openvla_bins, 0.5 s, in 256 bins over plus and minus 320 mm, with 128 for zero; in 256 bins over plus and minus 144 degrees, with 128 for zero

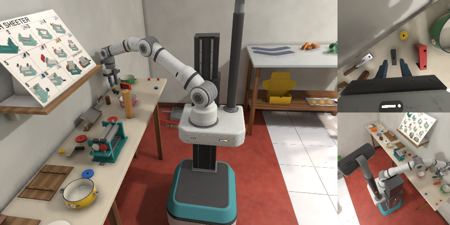R -383 -198 1627, 7 86 50, 60 -43 67, 34. Base. Camera 713, -6 -86 -51

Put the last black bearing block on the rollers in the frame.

130 143 136 128 128 128 78 128 128 128
